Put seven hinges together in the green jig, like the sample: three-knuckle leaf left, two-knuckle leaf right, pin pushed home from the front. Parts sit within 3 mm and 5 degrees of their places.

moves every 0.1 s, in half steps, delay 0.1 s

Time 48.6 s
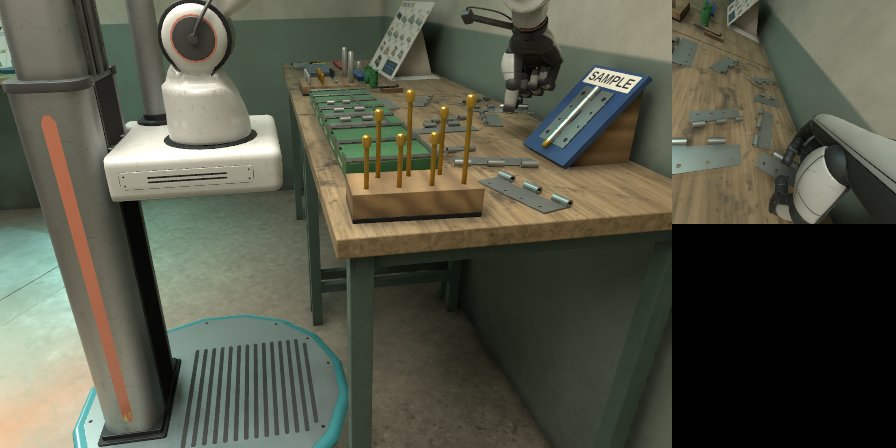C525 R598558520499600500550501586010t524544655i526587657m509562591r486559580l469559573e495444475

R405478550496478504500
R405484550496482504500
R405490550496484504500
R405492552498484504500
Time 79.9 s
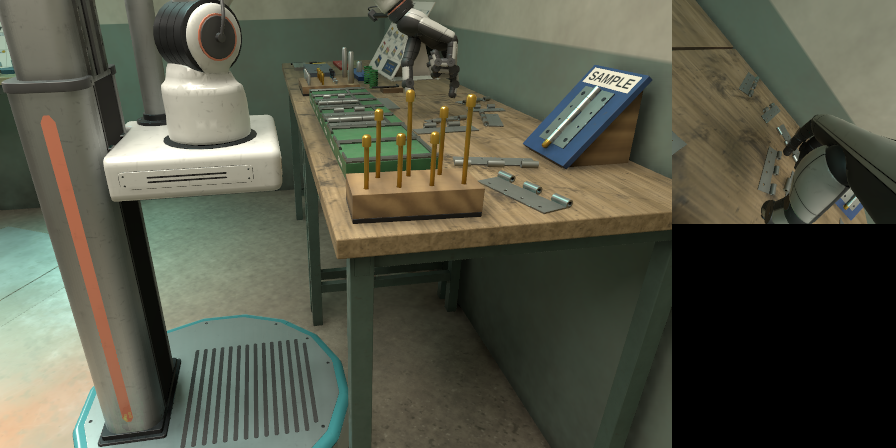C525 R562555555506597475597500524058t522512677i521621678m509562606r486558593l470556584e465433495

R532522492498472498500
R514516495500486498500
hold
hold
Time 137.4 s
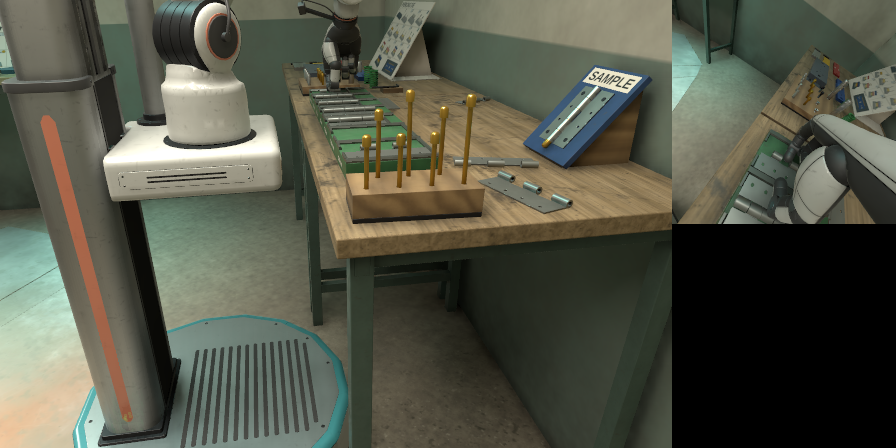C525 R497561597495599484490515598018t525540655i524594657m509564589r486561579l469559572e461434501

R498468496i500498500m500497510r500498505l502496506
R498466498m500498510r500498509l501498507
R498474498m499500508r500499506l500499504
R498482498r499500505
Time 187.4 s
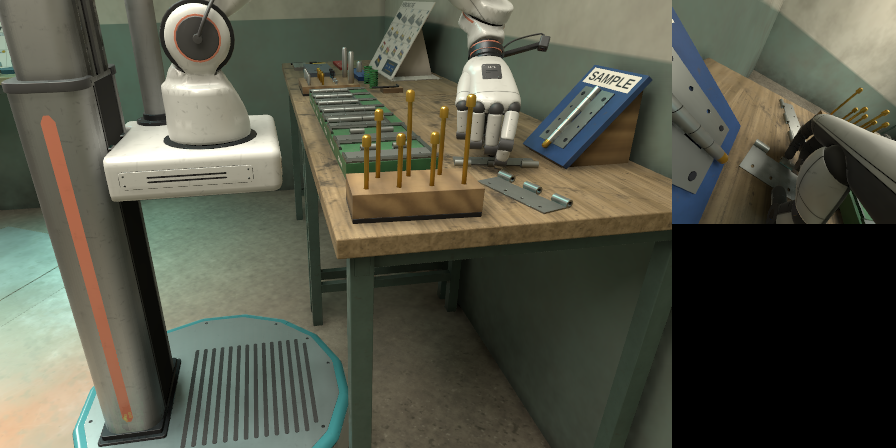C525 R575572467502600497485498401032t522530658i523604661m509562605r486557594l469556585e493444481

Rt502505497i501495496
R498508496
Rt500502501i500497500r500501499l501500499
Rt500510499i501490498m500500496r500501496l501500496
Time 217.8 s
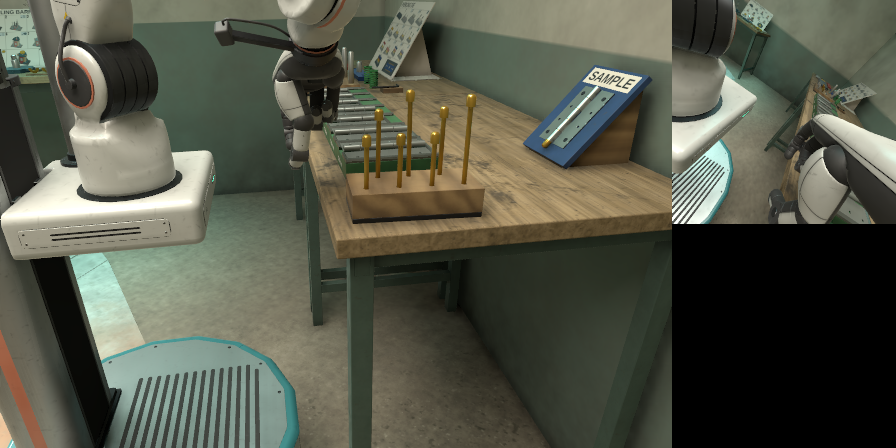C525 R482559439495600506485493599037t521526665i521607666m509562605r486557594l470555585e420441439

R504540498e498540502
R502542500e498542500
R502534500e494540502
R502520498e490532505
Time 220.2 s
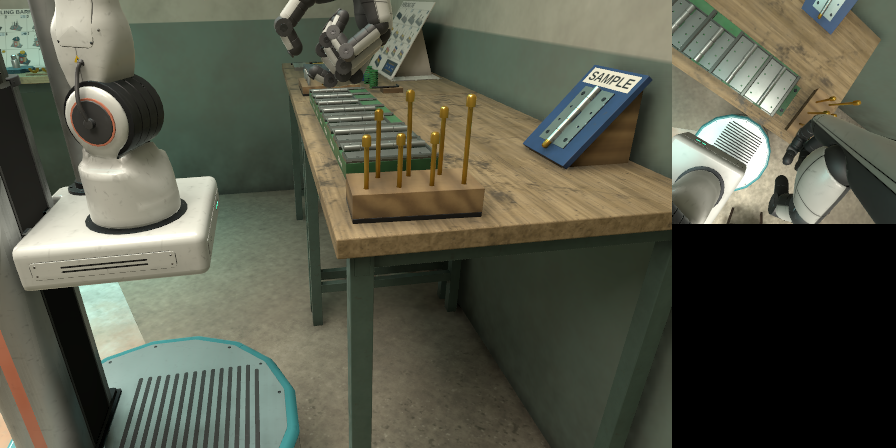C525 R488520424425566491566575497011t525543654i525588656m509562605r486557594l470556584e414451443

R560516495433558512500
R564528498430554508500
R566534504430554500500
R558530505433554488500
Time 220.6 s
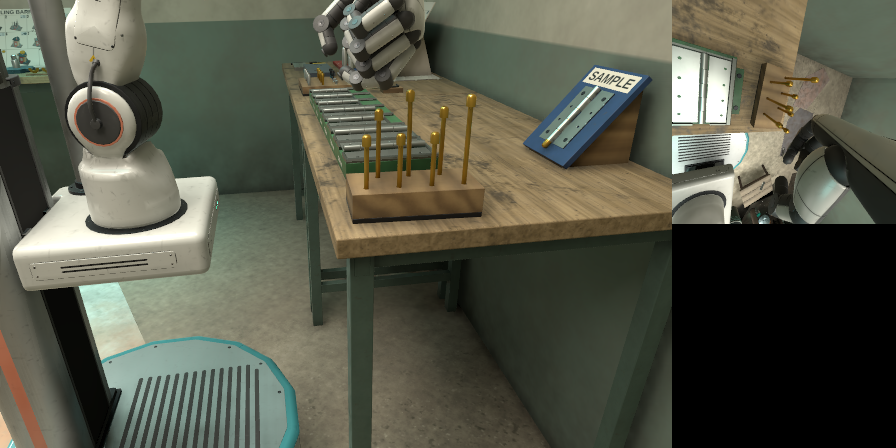C525 R500521423419559499545561435012t524543655i525590656m509562606r486557594l470555585e432454443

R548526503437554478500
R536520500444554473500
R524518495456548472500
R512526491471532480500
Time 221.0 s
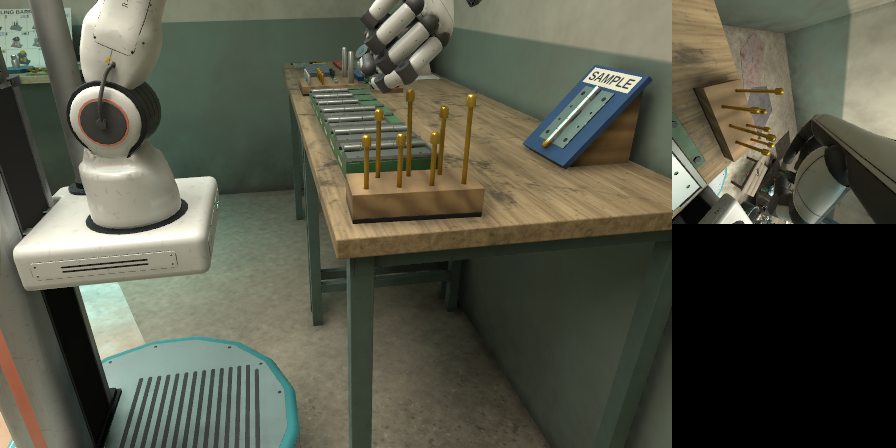C525 R511526424430571502515516402012t524543655i525590656m509562606r486557594l470555585e446459446

R504534492483518487500
R502526494492508496500
R502510496498502500500
hold
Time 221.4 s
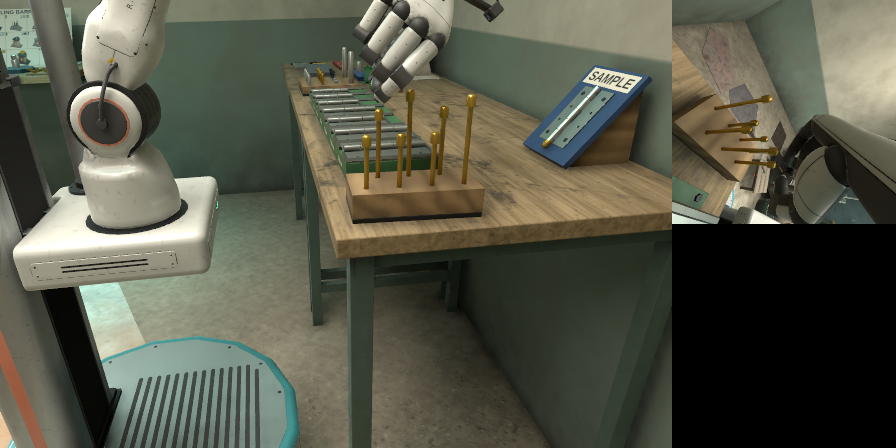C525 R513532423439579501498500400012t524543655i525590656m509562606r486557594l470555585e448460447

hold
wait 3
R504502500
hold
hold
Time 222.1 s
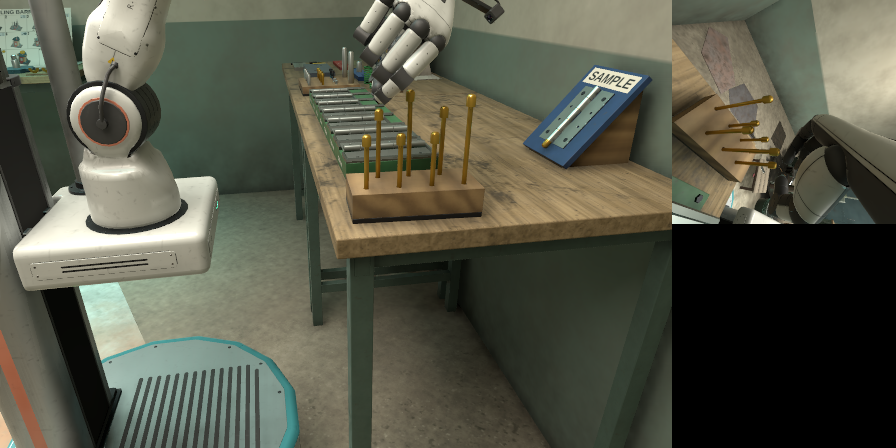C525 R513532423439579501499500400012t524543655i525590656m509562606r486557594l470555585e448460447

hold
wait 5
R502512494
R499522490
R499528488
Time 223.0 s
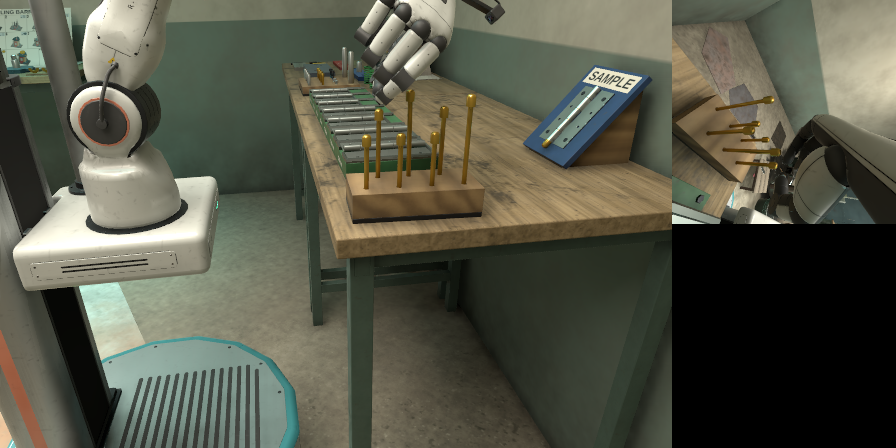C525 R513533423439579501499500400012t524543655i525590656m509562606r486557594l470555585e449460447

R497526490
R498522494
R498516496500500498500
R500510496
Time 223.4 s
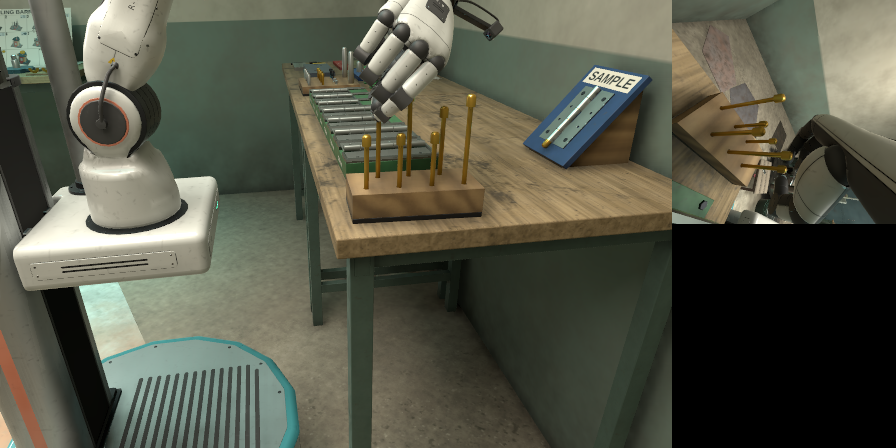C525 R513539421439579501499500400012t524543655i525590656m509562606r486557594l470555585e449460446

hold
hold
Rt500504500i500498500
Rt500506500i501495500
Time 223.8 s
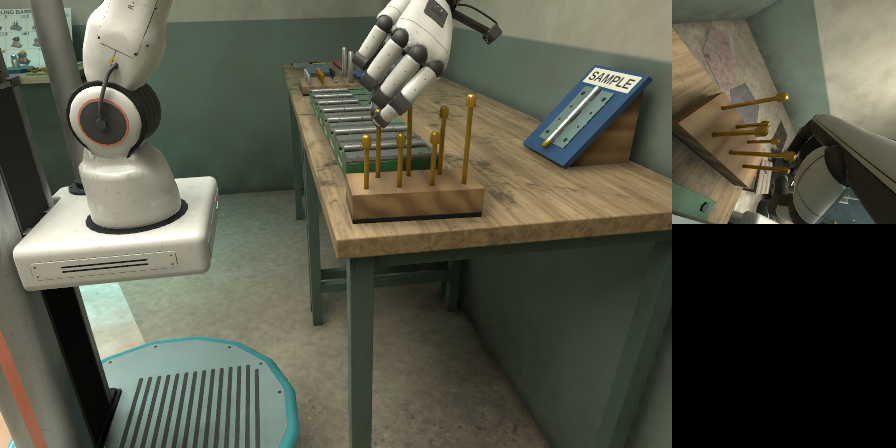C525 R513540421439579501499500400011t524543655i525590656m509562606r486557594l470555585e449460446

hold
Rt500503500i501495500
Rt500502500i500495500
Rt500502500i500495500
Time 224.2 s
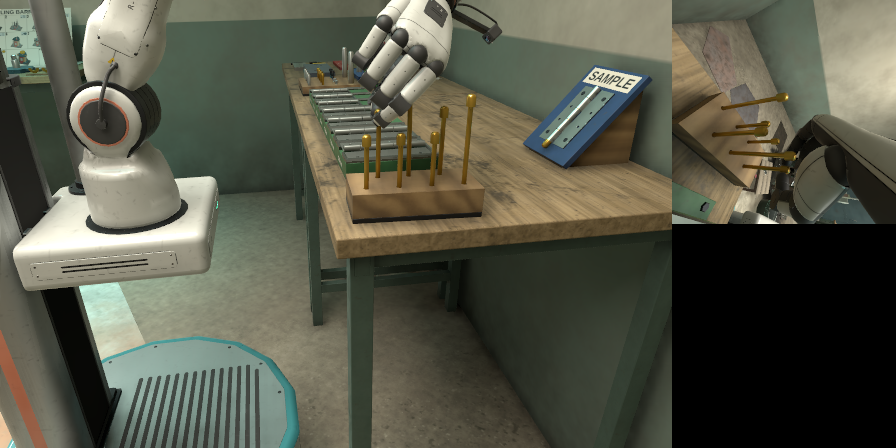C525 R513540421439579501499500400003t524549655i526584657m509562606r486557594l470555585e449460446

Rt500503500i500495500
Rt500499499i500499499
Rt501504497i501496497m500500498r500500498l500500498
Rt501509495i502491495m500499495r500500496l501500496
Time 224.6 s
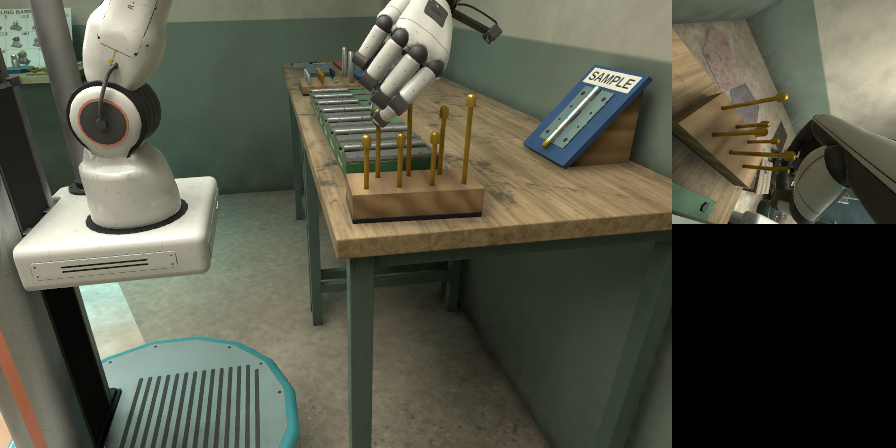C525 R513540421439579501499500400001t524549655i526581657m509562605r486557594l470555585e449460446

Rt501513494i502489494r500500496l501501496
R500494498m500500495r500500496l501501496
R500488498t502513495i502489495m500500495r500500496l501501496
R502482498t502512495r500500496
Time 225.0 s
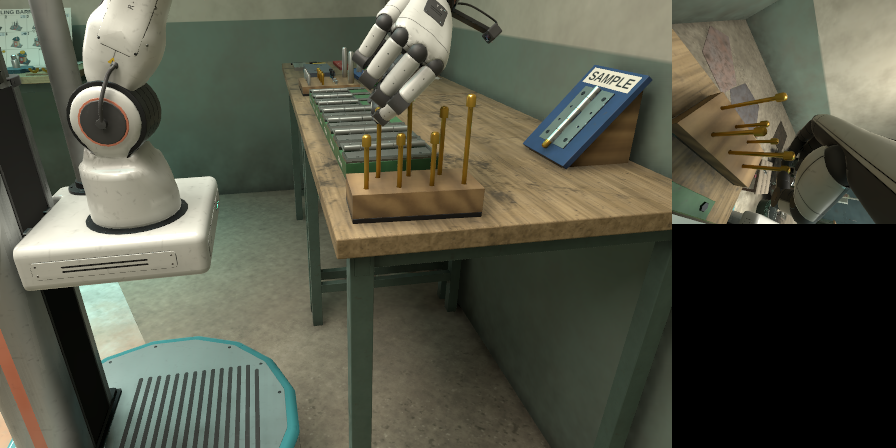C525 R512539421439579501499500400000t524551654i526579655m509561599r486557589l470556580e449460446

R502480498m500500496r500501496l500501497
R500486498m500500496r500501496l500501497
hold
Rm500501496r500501496l500501497
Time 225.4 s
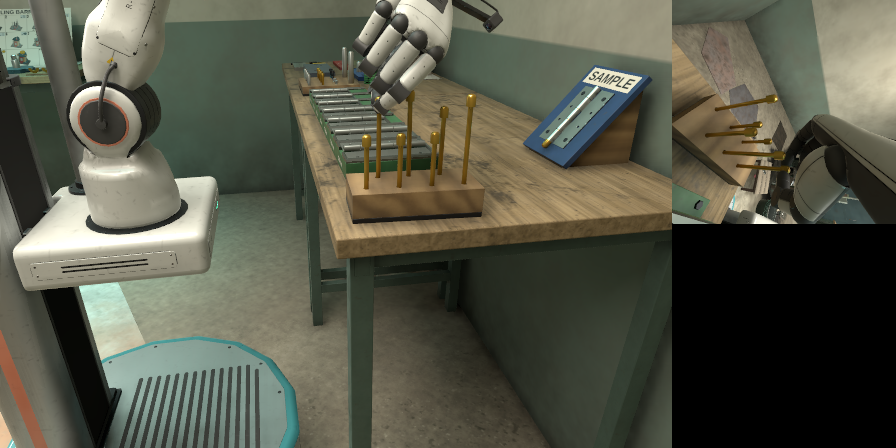C525 R512535421439579501499500400000t525552654i526580656m509561594r486558584l470558575e448459446

hold
R502498500
R502486498m500502498r499502498l500501499
R502474498
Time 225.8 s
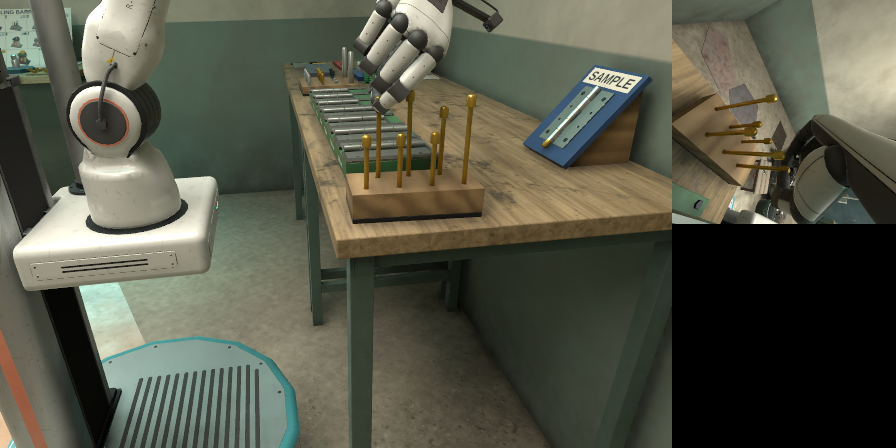C525 R512535421439579501499500400000t525552654i526579656m509562591r486558581l469559573e448459446

R502464498
R500458500
R494456506500500494500
R489460517499496484500
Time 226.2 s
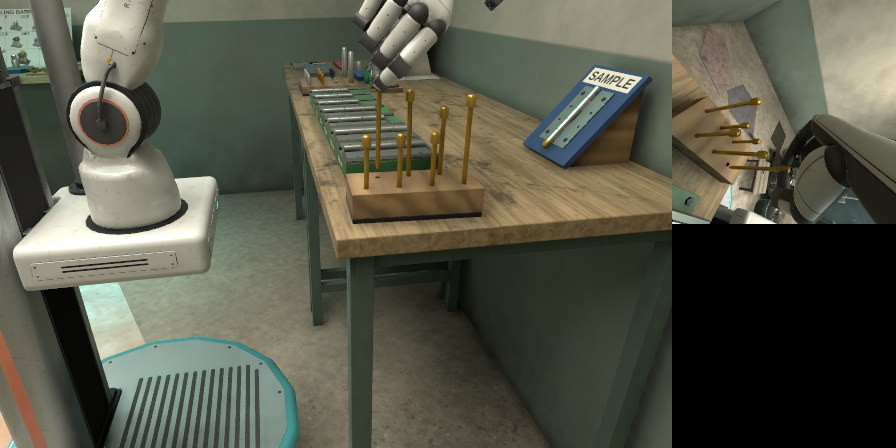C525 R512527421440580501499500400000t524552654i526579656m509564589r486560580l469559572e446459446

R476470535496494472500
R463482554494492460500
R450492573493490452500
R443496585495490452500
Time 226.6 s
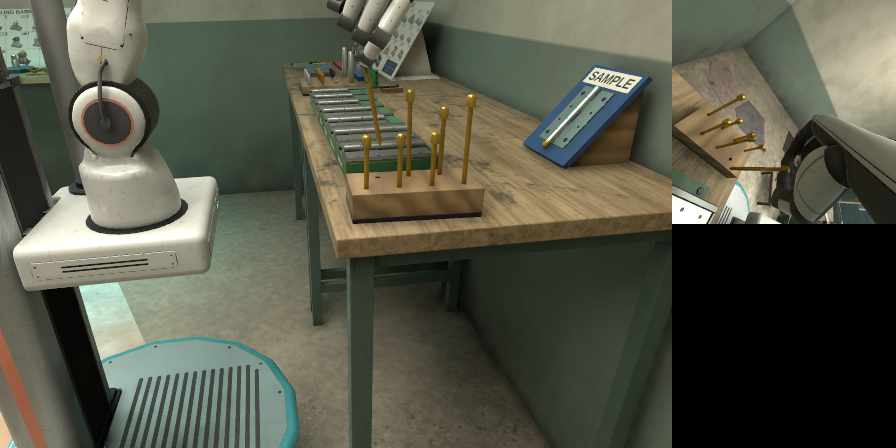C525 R507522431461592495503496400000t524552654i526579656m509564589r486560580l469559572e430453447

R439496594495490456500
R439498596498492462500
R439500598498494466500
R441500594498494470500
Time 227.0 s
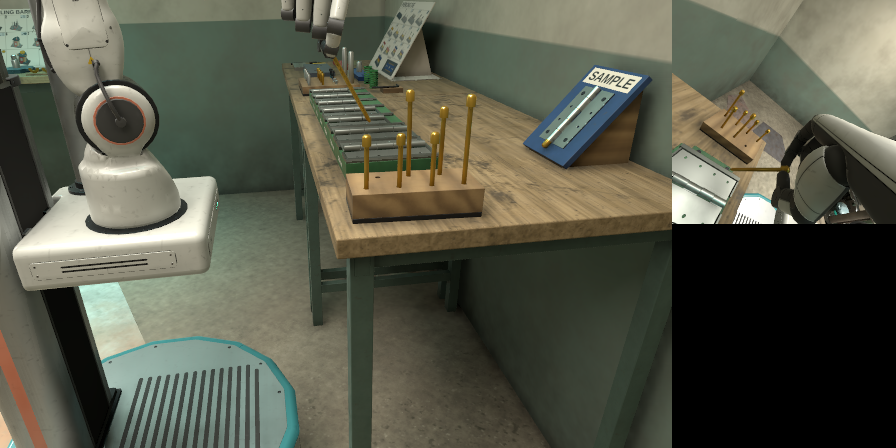C525 R494522454497599488509488401000t524552654i526579656m509564589r486560580l469559572e402452438

R441500595501494474500
R443502595501494476500
R443504595501494476500
R443506595501496476500
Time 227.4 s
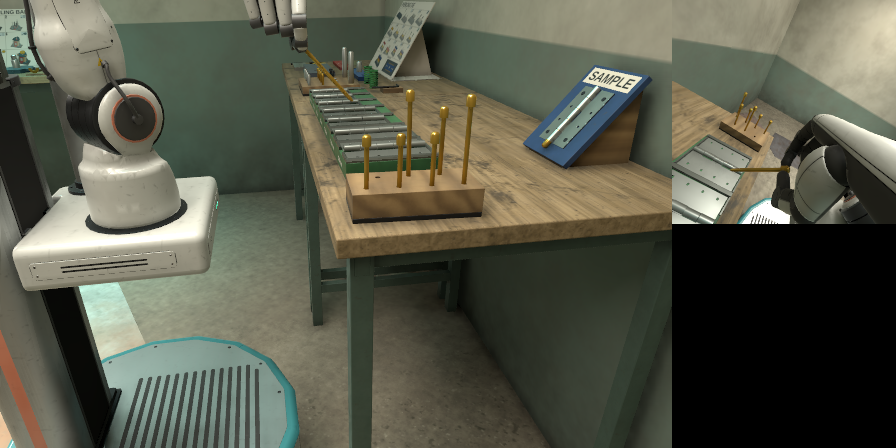C525 R483522472517598486511484402000t524552654i526579656m509564589r486560580l469559572e401453432

R443510595501496476500
R443516595499494476500
R443522593499494474500
R443530593498492472500
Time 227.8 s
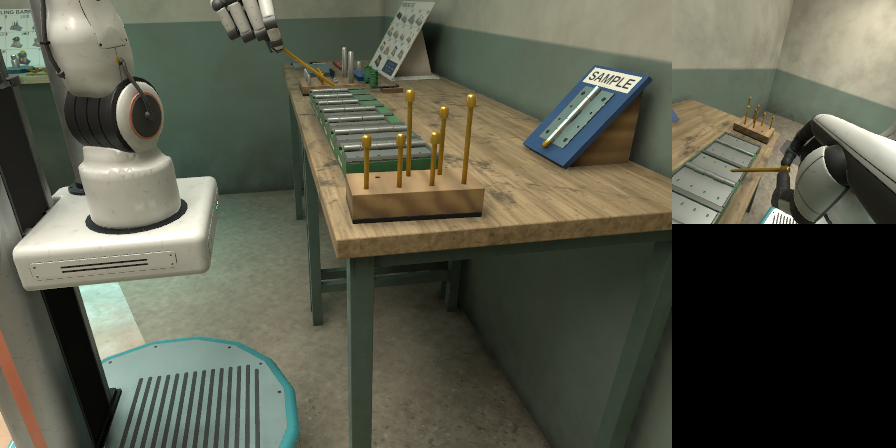C525 R472524492538591485511479403000t524552654i526579656m509564589r486560580l469559572e408452436

R447540589498492472500
R449550585498492470500
R451564581498492466500
R456576571498492466500
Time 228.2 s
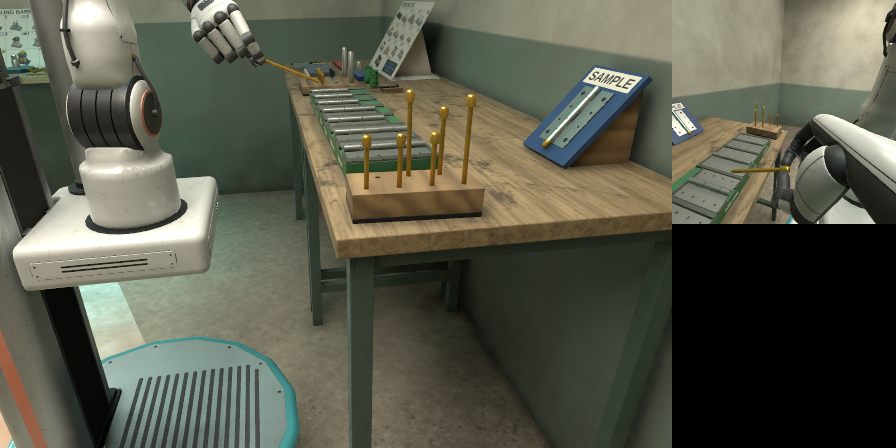C525 R460534514563576484509472404000t524552654i526579656m509564589r486560580l469559572e411453461

R465590560498490466500
R475598548498490468500
R486594537499492474500
R498582528499492480500
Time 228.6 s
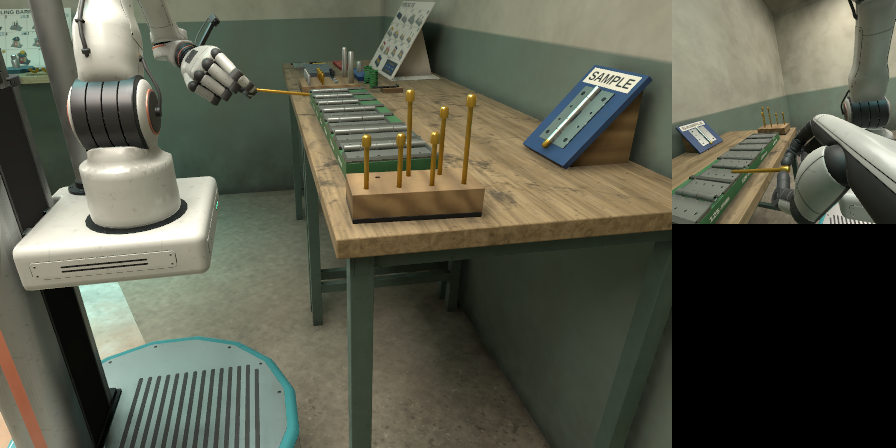C525 R455551524580558486507468406000t524552654i526579656m509564589r486560580l469559572e407460481

R511558517499494490500
R517538511500498496500
R514518505
hold
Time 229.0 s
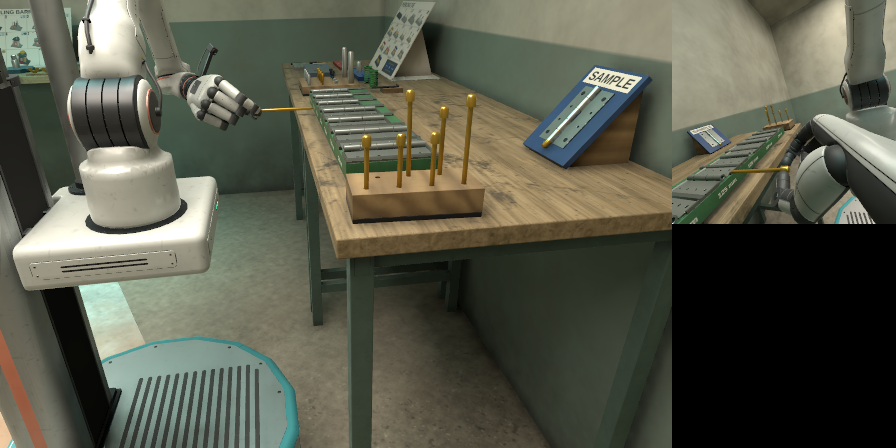C525 R457561528586550487506466406000t524552654i526579656m509564589r486560580l469559572e405469496

R502500498
Rt504512495r500502499
R502500500500498502500
hold
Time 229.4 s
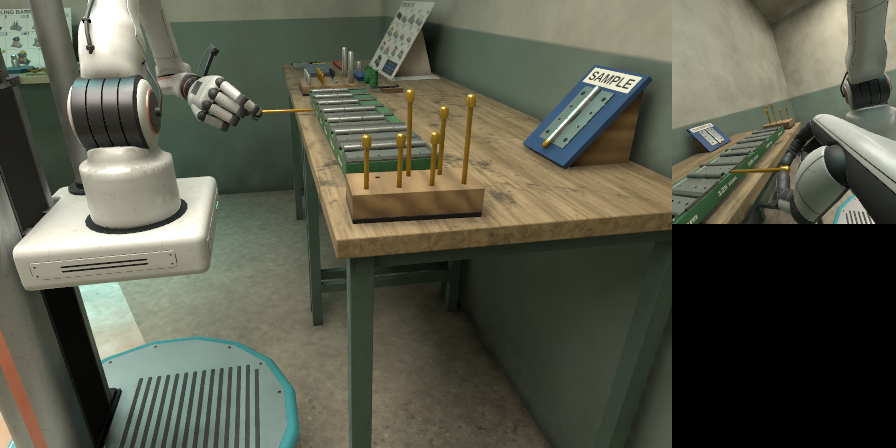C525 R457562528585551488507466406000t525552654i526579656m509564589r486561579l469559572e405469496

hold
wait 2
R508502502
R512504505500500498500
R514504505
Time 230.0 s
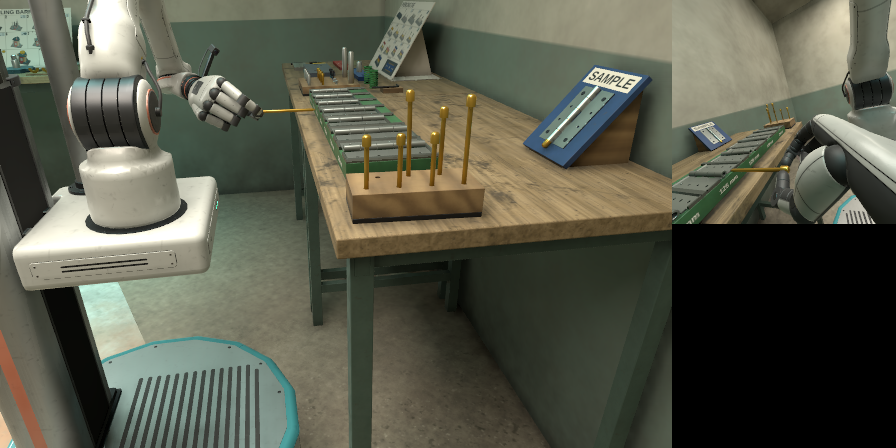C525 R458562529585551488507466406000t525552654i526579656m509564589r486561579l469559572e405469496

R514504505
R514504505
R514504503502498498500
R514504499
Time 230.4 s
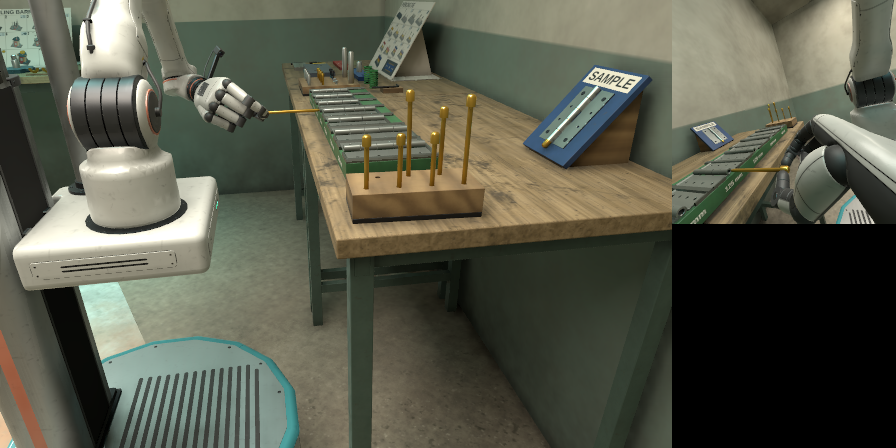C525 R460563530586550488507466406000t525552654i526579656m509564589r486561579l469559572e406470498

R514506495
R514506495
R514504493
R512502497
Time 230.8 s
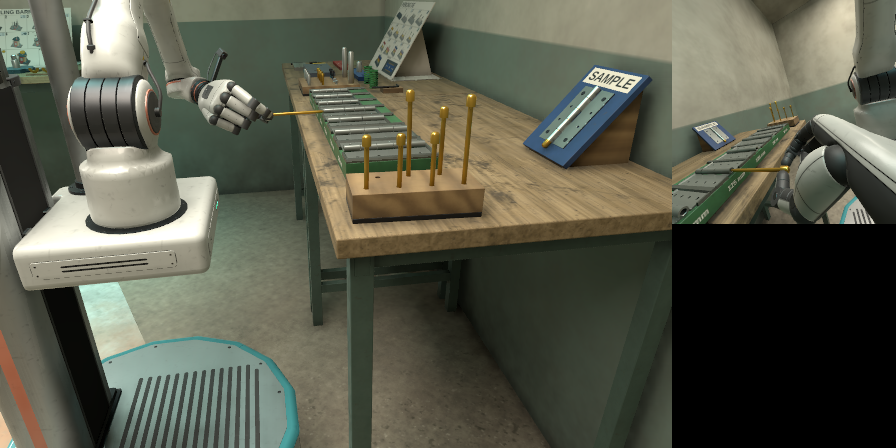C525 R463564530586550489507467406000t525552654i526579656m509564589r486561579l469559572e407470498

R510500499
hold
hold
hold
R510498501
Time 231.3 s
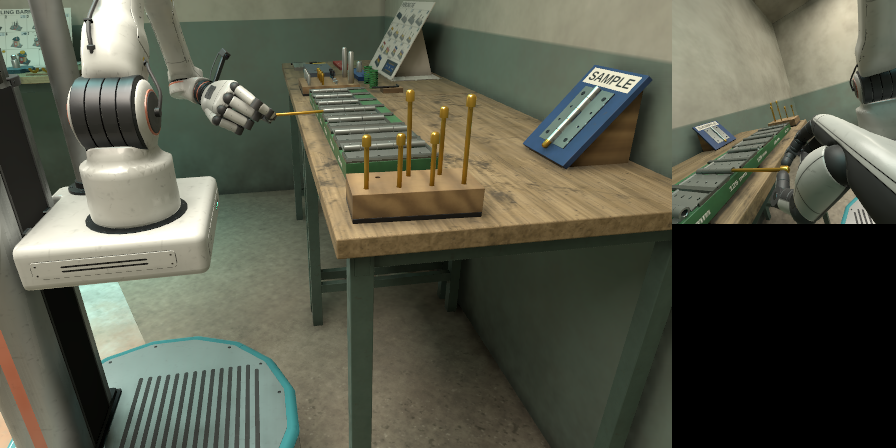C525 R464564530586550489507467406000t525552654i526580656m509564589r486561579l469559572e408470498

R518496503
R526498503
R532500502
R536500504
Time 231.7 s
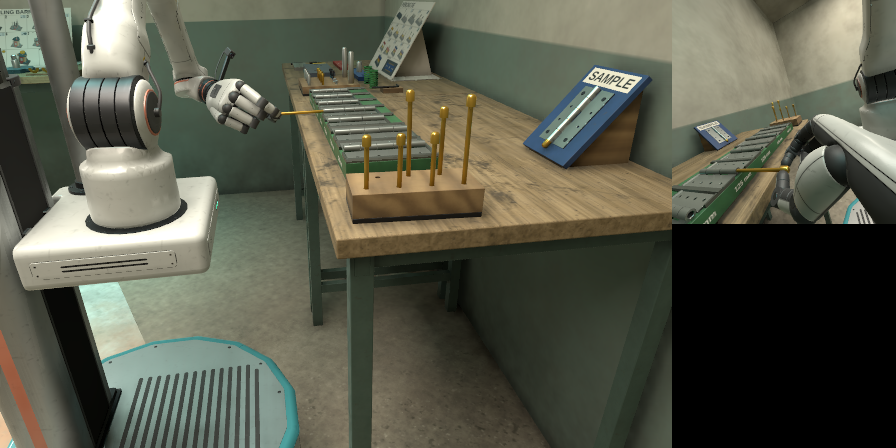C525 R468564530586550489507467406000t525552654i526580656m509564589r486561579l469559572e409470498

R540500506
R544500503
R544500503
R546500505
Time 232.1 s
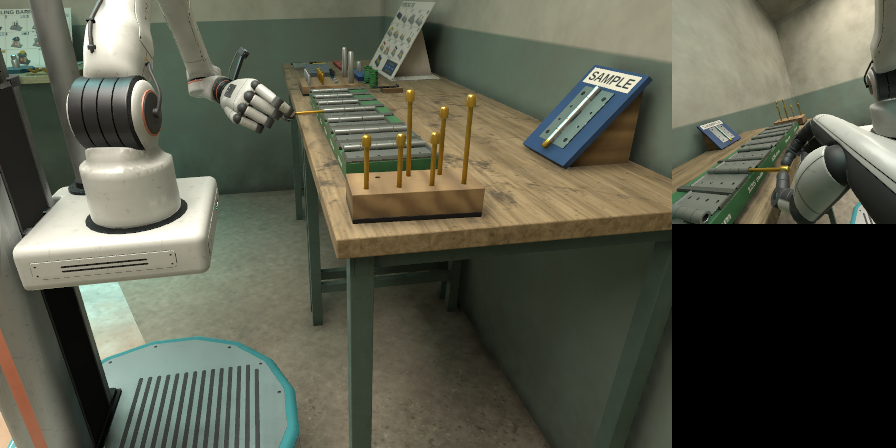C525 R478564532586550489507467406000t525552654i526579656m509564589r486561579l469559572e414471499

R544500505500500500500
R540500504
R536500502
R528500502
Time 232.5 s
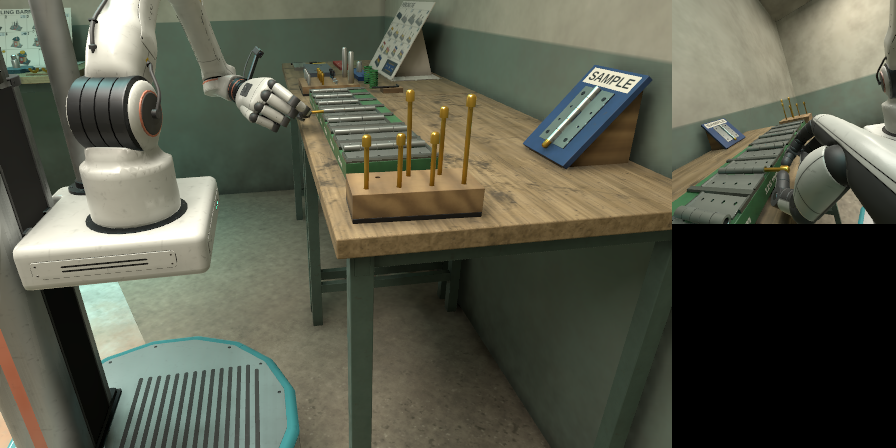C525 R486564533586550489507466406000t525552654i526580656m509564589r486561579l469559572e417472500

R524500501t502509496i501492496
R514500501t501503499i501497499
Rt500499500i500501500
Rt500499500i500501500
